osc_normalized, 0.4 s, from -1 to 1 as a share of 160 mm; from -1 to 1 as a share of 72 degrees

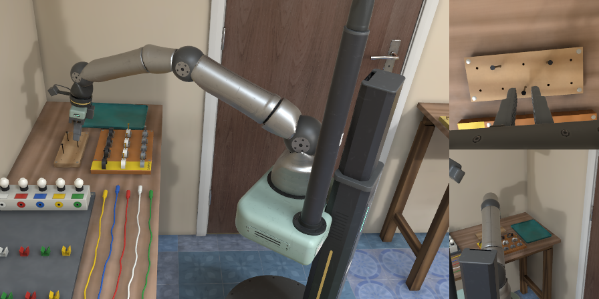R 754 180 67, 14 10 -99, 60 -80 0, 20. Base. Camera -283 1067 866, 40 -75 -53, -85 -52 8

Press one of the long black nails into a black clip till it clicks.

[0.001, 0.002, -0.044, 0.000, 0.000, 0.003, 0.64, 0.000, 0.000, 0.000]
